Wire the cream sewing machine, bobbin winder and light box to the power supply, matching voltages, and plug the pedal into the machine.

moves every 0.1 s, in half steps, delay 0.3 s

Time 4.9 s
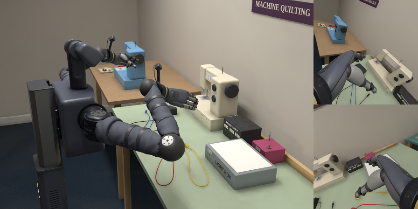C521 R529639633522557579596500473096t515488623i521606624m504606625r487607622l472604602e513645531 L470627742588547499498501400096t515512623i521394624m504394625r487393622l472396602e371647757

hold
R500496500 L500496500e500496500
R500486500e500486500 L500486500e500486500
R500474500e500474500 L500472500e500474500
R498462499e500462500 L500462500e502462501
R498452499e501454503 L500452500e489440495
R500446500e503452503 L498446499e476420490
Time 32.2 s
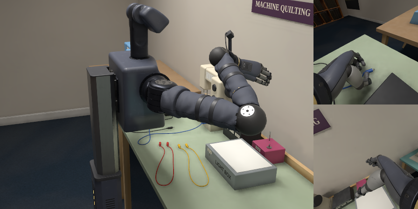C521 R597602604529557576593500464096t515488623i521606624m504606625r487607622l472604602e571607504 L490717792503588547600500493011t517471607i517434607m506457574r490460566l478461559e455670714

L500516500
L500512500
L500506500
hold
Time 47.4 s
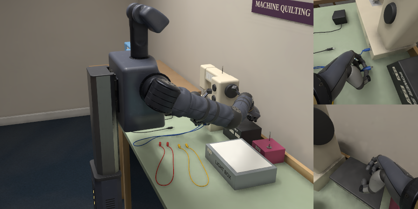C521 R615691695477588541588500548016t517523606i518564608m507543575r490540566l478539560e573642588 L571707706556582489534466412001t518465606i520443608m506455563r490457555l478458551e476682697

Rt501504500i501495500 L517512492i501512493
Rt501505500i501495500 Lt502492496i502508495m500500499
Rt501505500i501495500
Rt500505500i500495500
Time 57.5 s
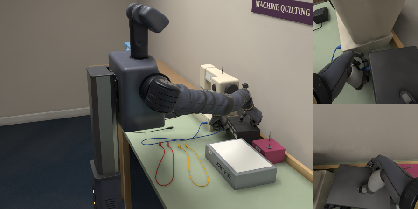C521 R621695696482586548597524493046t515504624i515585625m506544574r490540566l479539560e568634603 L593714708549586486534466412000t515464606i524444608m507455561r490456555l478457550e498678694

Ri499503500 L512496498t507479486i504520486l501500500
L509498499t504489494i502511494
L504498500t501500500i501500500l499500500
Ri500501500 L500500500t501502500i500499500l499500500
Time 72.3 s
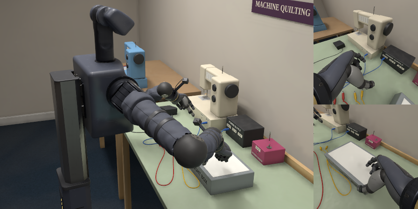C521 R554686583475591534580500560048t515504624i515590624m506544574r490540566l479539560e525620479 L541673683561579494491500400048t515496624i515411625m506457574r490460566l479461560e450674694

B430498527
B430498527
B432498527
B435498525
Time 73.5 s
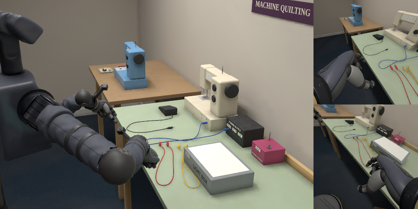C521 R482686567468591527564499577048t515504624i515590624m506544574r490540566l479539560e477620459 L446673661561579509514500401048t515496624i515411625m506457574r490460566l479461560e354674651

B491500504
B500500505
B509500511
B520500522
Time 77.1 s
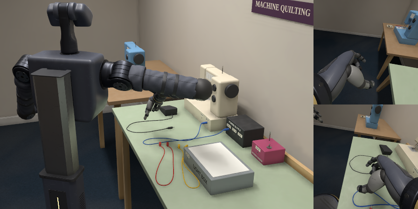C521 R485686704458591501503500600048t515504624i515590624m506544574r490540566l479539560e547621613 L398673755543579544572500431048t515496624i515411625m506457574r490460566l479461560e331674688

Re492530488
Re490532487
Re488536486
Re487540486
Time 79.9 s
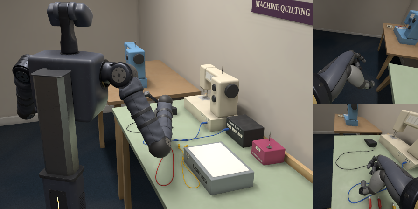C521 R497696699459588523539494592025t516518607i517572608m506544574r490540566l479539560e503675590 L399673755543579544572500431048t515496624i515411625m506457574r490460566l479461560e331674688

R566522448514560504500t500496500i500497500m500500501r499500500l501500500e394504468
R559518449512560503500t500501500r499500500e412500478
R551516452508560501500t500502500i500498500m500500501r500500501e415502494
R542514457504562502500t501512496i502490495m500500497r500500498l500500498e410510516
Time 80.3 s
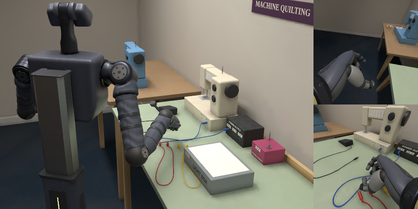C521 R515702687474581552578486561014t517525606i518565607m506544574r490540566l479539559e475676574 L398673755543579544572500431048t515496624i515411625m506457574r490460566l479461560e331674688

R536514461498562504500t500502500i500501500m500500499r501500500l500500501e413516535
R529516467495562507500l500500501e424520550
R523516471492560508500m500500502r500500501l500500501e441522557
R517518475489560511500e464522559
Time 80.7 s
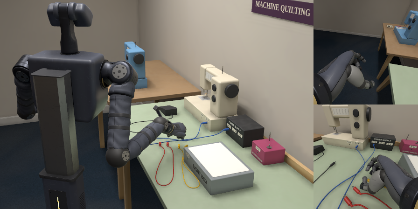C521 R524705678495579561596486525006t517531605i519560605m506544573r490540565l479539559e461677574 L399673755543579544572500431048t515496624i515411625m506457574r490460566l479461560e331674688

R513518479488558512500e490524554
R511514485489552515500e510522548
R507514488492544514500e522520540
R503510493493532510500e522514529
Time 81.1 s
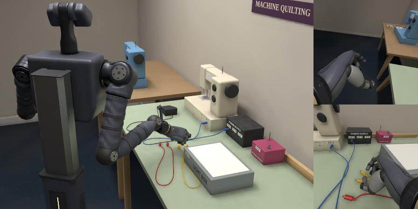C521 R530709671516583553598493482011t517528607i518566608m506544574r490540566l479539560e449681585 L398673755543579544572500431048t515496624i515411625m506457574r490460566l479461560e331674688

R502506494495520507500e517510520
hold
R500502500499502502500
hold
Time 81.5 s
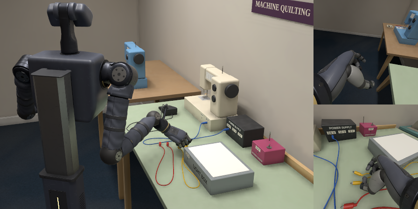C521 R532712668523588542588500453012t517528607i518566608m506544574r490540566l478539560e453685594 L399673755543579544572500431048t515496624i515411625m506457574r490460566l479461560e331674688

hold
R510508513e527504503
R519518526e550506504
R524522530e560506506
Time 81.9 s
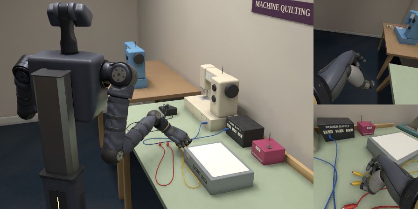C521 R532712668522588542588500452012t517528607i518566608m506544574r490540566l478539560e453685594 L398673755543579544572500431048t515496624i515411625m506457574r490460566l479461560e331674688

R522526525e555504504
R519526512500502500500e542500498
R511524500e530496491
R509518495e525494487
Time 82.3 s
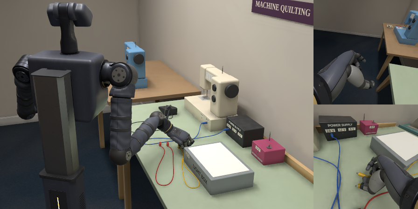C521 R536716673522588542588500452012t517528607i518566608m506544574r490540566l478539560e462686595 L399673755543579544572500431048t515496624i515411625m506457574r490460566l479461560e331674688

R511514494e525494487
R511514494e523494488
R511516494e521494487
Rt498505500i500495500e517496490
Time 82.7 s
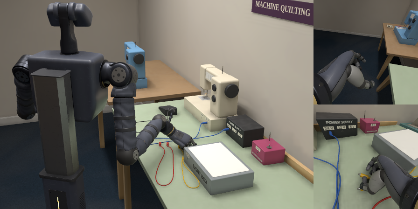C521 R539720673523588542588500452012t518528607i518566608m506544574r490540566l478539560e469686593 L398673755543579544572500431048t515496624i515411625m506457574r490460566l479461560e331674688

hold
R498510499i501495500e511496494
Ri500495500
Rt500501500i501495500
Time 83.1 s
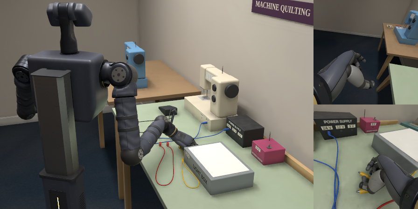C521 R540722672522588542588501452008t519530607i518564608m506544574r490540566l478539560e474685591 L398673755543579544572500431048t515496624i515411625m506457574r490460566l479461560e331674688

Rt499502500i500495500
Ri500500501
Rt500506497i501494497m500500498r500500499l500500499
Rt501514493i503487492m500500497r500500497l501500497
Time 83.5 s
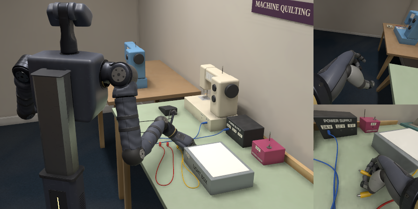C521 R540722672523588541588500452003t518533606i518558608m506544574r490540566l478539560e476684590 L398673755543579544572500431048t515496624i515411625m506457574r490460566l479461560e331674688

Rt502519489i504482488m500500497
Rm500500497r500500497
Rm500500497r500500497l501500497e511496494
Rm500500497
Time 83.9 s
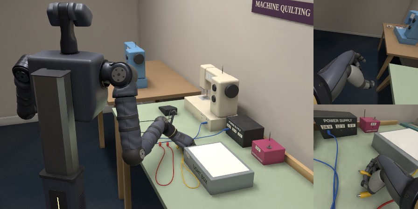C521 R540722672523588541588500452000t518535605i519556607m506544572r490540564l479539558e476684590 L398673755543579544572500431048t515496624i515411625m506457574r490460566l479461560e331674688

Ri504482489m500500497r500500497
Rm500500497r500501497l500500498
hold
Rt502518489i504482488m500500497r500501498l500501498
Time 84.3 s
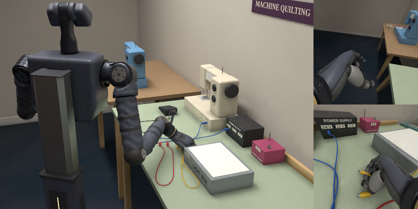C521 R540722672523588541588500452000t518536605i519557607m507544569r490540561l479539555e477684589 L398673755543579544572500431048t515496624i515411625m506457574r490460566l479461560e331674688

hold
Rm500500497r500501498
hold
Rm500501499l500501499
R500494500r499501499
R500480500
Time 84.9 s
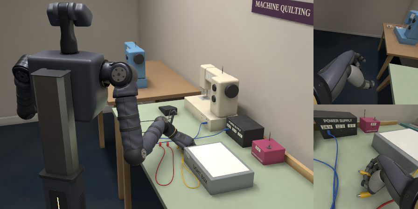C521 R540722672523588541588500452000t518536606i519556608m507544564r490541557l479540552e477684589 L398673755543579544572500431048t515496624i515411625m506457574r490460566l479461560e331674688

R512466503500504500500t503517490i504483489m500501499r499501499l500501499
R527460509500510500500t502512493i503487492r500501499e521506526
R551460517500520500500t501508496i502490495l500501499e535512552
R580460526500530500500e544514582
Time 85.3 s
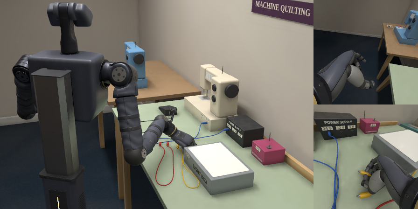C521 R541720672523588541587500451000t517536606i519556608m507545563r490542556l478541551e477684589 L399673755543579544572500431048t515496624i515411625m506457574r490460566l479461560e331674688

R599460529500534500500e554508599
R604462527500536500500t501510495i502490494e559498601
R603466518500536500500t501509496e560488595
R602472504500536500500e559480582
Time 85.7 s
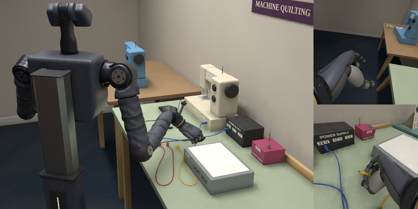C521 R557710677531588536576500435001t517535606i519556608m507545562r490543555l478542550e487686606 L398673755543579544572500431048t515496624i515411625m506457574r490460566l479461560e331674688

R603482494500534500500t502510495e558474568
R601488487500532500500t502512494i502488493e557468559
R592492474498528499500t502514493i503486492e550470541
R575494456499524497500t502516491i502485490e539476516
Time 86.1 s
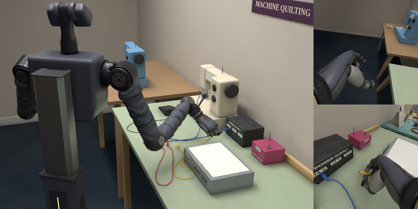C521 R580704678539588526555501417001t517535606i519556608m507545562r490543555l478542550e501682624 L398673755543579544572500431048t515496624i515411625m506457574r490460566l479461560e331674688

R557498442501518498500t502515492i500485491
R541500430500512500500t503513493i502488492
R530504424500510500500t502509495i501491495
R527504420501510498500
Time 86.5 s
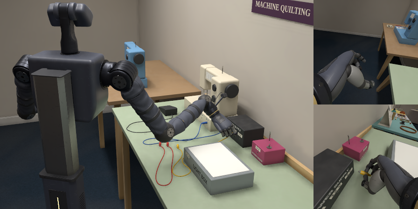C521 R596703671543588519540500409000t517535606i519556608m507545562r490543555l478542550e508678629 L399673756543579544572500431048t515496624i515411625m506457574r490460566l479461560e331674688

R527506422500510500500
R528506423500508500500e510494461
R527504431498508499500t501512494i502489493e511494463
R524502443498506499500t501514493i503487492
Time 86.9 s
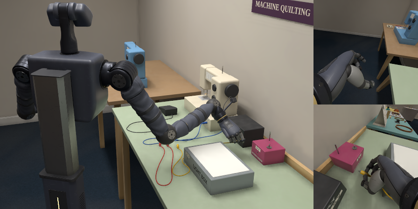C521 R603704654544588516533501406001t518535606i518556608m507545562r490543555l478542550e510677623 L398673755543579544572500431048t515496624i515411625m506457574r490460566l479461560e331674688

R518502464500504500500t501516491i503486490
R510500481t501518490i504484489
Rt501520489i504483487
R504498495t501520488i504482486
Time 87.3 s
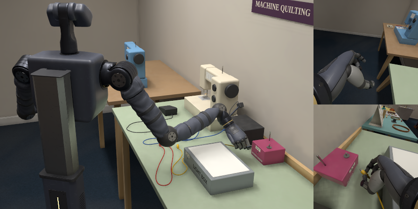C521 R607705641545588513528500404002t519534606i518556609m507545562r490543555l478542550e512676616 L398673756543579544572500431048t515496624i515411625m506457574r490460566l479461560e331674688

R503498499
Rt501519489
hold
R504500500498496504500
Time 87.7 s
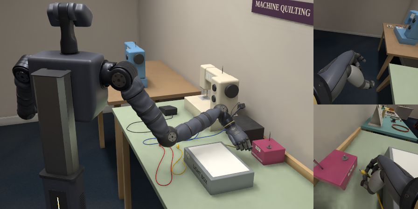C521 R608705640545588513527501404001t519535606i519556609m507545562r490543555l478542550e512676615 L398673755543579544572500431048t515496624i515411625m506457574r490460566l479461560e331674688

R508502501496492509500
R513506501493486517500
R516510503490480524500
R520510504488478528500
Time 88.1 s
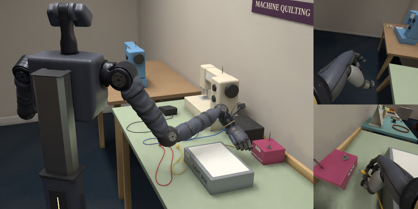C521 R608705640543589513529500404001t518535606i519556609m507545562r490543555l478542550e512676615 L398673756543579544572500431048t515496624i515411625m506457574r490460566l479461560e331674688

R521512502489480526500
R515516500492486518500
R511522500496492509500
R508526501
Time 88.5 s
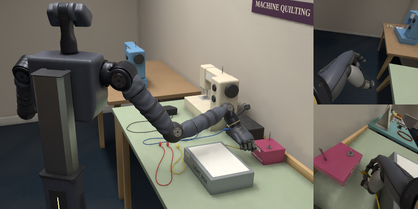C521 R611707641525596511541500409001t518535606i519556608m507545562r490543555l478542550e518672616 L398673756543579544572500431048t515496624i515411625m506457574r490460566l479461560e331674688

R506522501
R508516501
R511508500
R513502501
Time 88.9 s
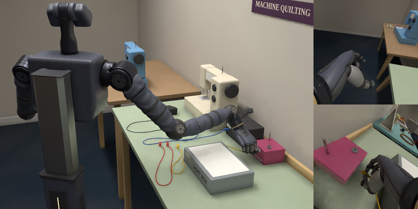C521 R612712641519598510545500411001t518535606i519556609m507545562r490543555l478542550e521669618 L398673755543579544572500431048t515496624i515411625m506457574r490460566l479461560e331674688

R513502501
R513500501
R510500502
R508500501
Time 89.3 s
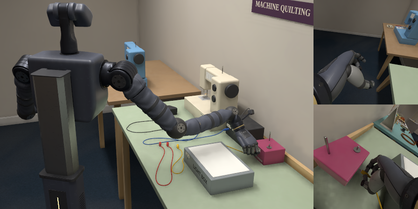C521 R614714641519598509545500411001t518535606i519556609m507545562r490543555l478542550e522668620 L398673755543579544572500431048t515496624i515411625m506457574r490460566l479461560e331674688

R507502503
hold
hold
hold
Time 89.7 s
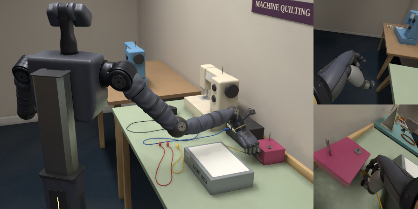C521 R615714641519598509545500411001t518535606i519556608m507545562r490543555l478542550e523667621 L398673755543579544572500431048t515496624i515411625m506457574r490460566l479461560e331674688

R509500504500500500500t503523486i505479483m500500501
R513500505500502500500t503524485i505478482
R516500509500504500500
R518500510500504500500
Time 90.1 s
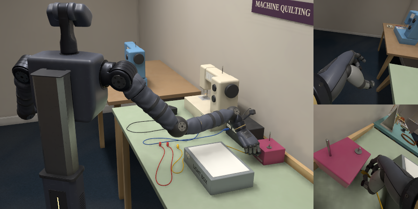C521 R615714641519598509545500410001t517535606i519556608m507545562r490543555l478542550e523667621 L398673755543579544572500431048t515496624i515411625m506457574r490460566l479461560e331674688

R521498511501504498500
R523498512501504498500
R521498511500504500500
R521498511
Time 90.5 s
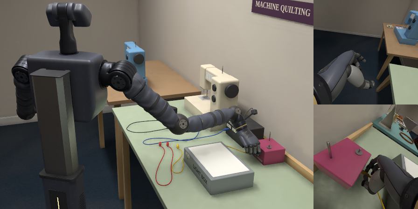C521 R617714642519598509541500409000t516535606i519556608m507545563r490543555l478542550e525665624 L398673755543579544572500431048t515496624i515411625m506457574r490460566l479461560e331674688

hold
hold
R515498511
hold
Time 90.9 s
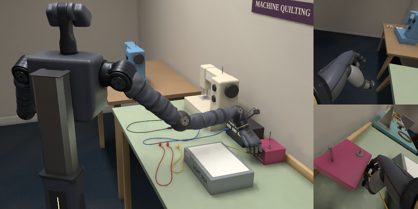C521 R618714642519598508538500407000t515536606i518556609m507545563r490543555l478542550e527663627 L398673755543579544572500431048t515496624i515411625m506457574r490460566l479461560e331674688

hold
hold
hold
R513498510
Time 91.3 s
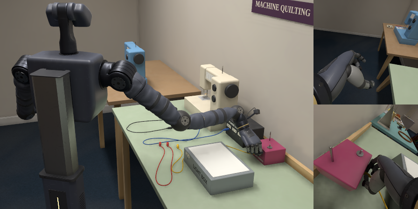C521 R618714642519598508538500407000t515536606i518556609m507545563r490543555l478542550e527662627 L398673755543579544572500431048t515496624i515411625m506457574r490460566l479461560e331674688

hold
hold
hold
hold
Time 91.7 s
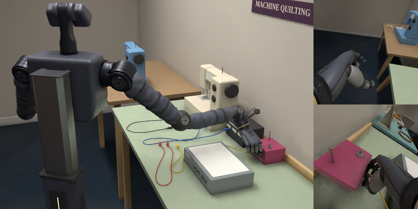C521 R619714643519598508538500408000t515536606i518556609m507545563r490543555l478542550e527662627 L398673755543579544572500431048t515496624i515411625m506457574r490460566l479461560e331674688

hold
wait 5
R506498502500494500500
R502500501500490500500
R496500498500488500500
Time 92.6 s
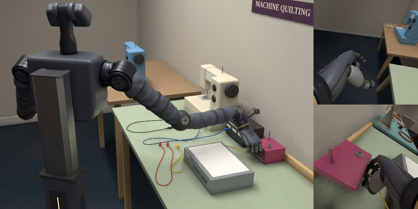C521 R619714643519598508538500408000t515536606i519556609m507545563r490543555l478542550e527662627 L398673755543579544572500431048t515496624i515411625m506457574r490460566l479461560e331674688

R492502499500490500500
Rt504524484
R494502499500496500500
R496500500
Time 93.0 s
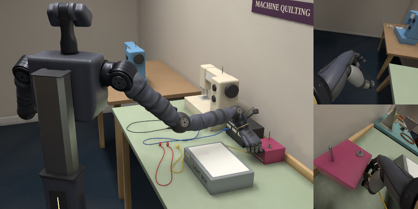C521 R618714643519598510544500410000t517536606i519556609m507545563r490543555l478542550e525665624 L399673755543579544572500431048t515496624i515411625m506457574r490460566l479461560e331674688

hold
hold
R501500503
R507500505
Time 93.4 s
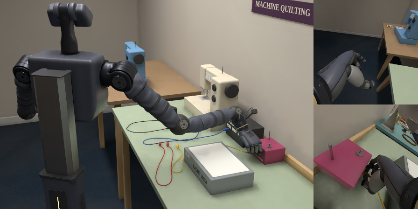C521 R618714643519598510545500411000t517536606i519556609m507545563r490543555l478542550e525665623 L399673756542579544572500431048t515496624i515411625m506457574r490460566l479461560e331674688

R509498508
R513498510
R516498509
R512498507500498500500t503518488i504482487
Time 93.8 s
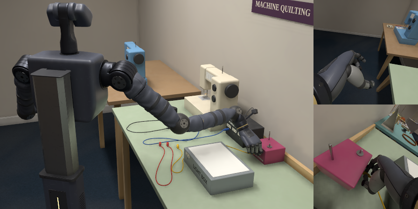C521 R618714643519598510545500411000t516536606i518556609m507545563r490543555l478542550e525665624 L398673755543579544572500431048t515496624i515411625m506457574r490460566l479461560e332674688

R508500506t501507497i501493497
R507500505t500499500i500501500
R504502502t501498500i500502500
R500504500t501497501i500503500
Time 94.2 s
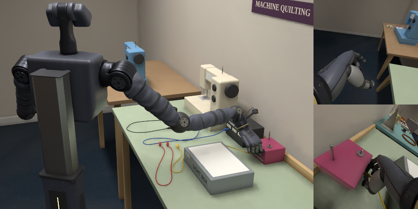C521 R619714643518598509545500411000t515536606i518556609m507545563r490543555l478542550e526664625 L398673755543579544572500431048t515496624i515411625m506457574r490460566l479461560e331674688

Rt501496500i500503499
R497502501t501491501i499509499m500499505r500498504l500498503
Rt501493501m500498507r500499503l501497504
R498496499t501498500i499505500m500498507r500498507l500498504
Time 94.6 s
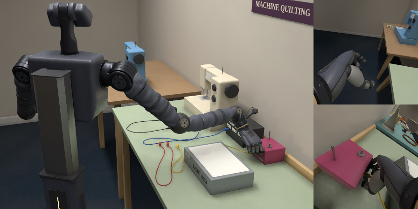C521 R619714643519598510546500411006t516532607i518560609m507545563r490543555l478542550e526664624 L398673755543579544572500431048t515496624i515411625m506457574r490460566l479461560e331674688

R496486498t501502499i500501500m500500506r500499504l501498504
R494472499i500499500m500500504l501499505
R489464500500498500500m500500503r500500502l501500504
R485460500501496498500r500500502
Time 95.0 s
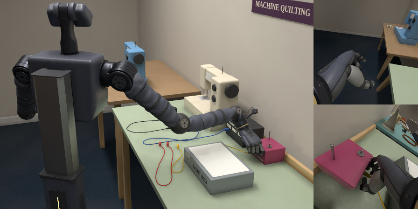C521 R618713643519598510546500411014t517526607i517567608m507543570r490541561l478540554e525664624 L398673755543579544572500431048t515496624i515411625m506457574r490460566l479461560e331674688

R470456509500486496500r500500502e484516465
R450454520500476496500r500500502l500500501
R421460527500468496500r500500502
R397470532502464496500
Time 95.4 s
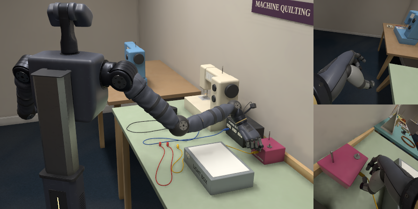C521 R615704644520597511550499413011t517528606i517566608m507543574r490540564l479539559e523667619 L399673755543579544572500431048t515496624i515411625m506457574r490460566l479461560e331674688

R385484536502464496500e436540442
R383494535502464496500
R384500533503464497500
R384506533504464500500e436522451
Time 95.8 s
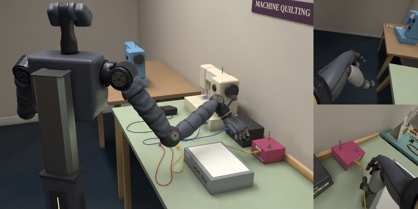C521 R597697650520597516568498427011t517528606i517566608m507543574r490540566l479539560e514674610 L399673755542579544572500431048t515496624i515411625m506457574r490460566l479461560e331674688

R384510533504466500500e437516449
R383514530505466498500e435512448
R383520529508464497500e430506444
R386524528510462498500e432498441
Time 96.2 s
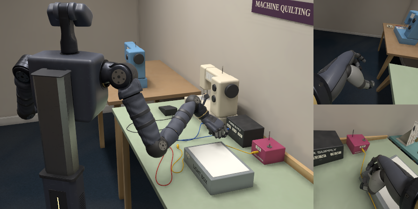C521 R572697658517596523585497447011t517528606i517566608m507543574r490540566l479539560e500680599 L399673755542579544572500431048t515496624i515411625m506457574r490460566l479461560e331674688

R390526523513462501500e433490437
R399530518514464502500e437482434
R417532510515468500500e447474436
R437528506515472500500e462470440
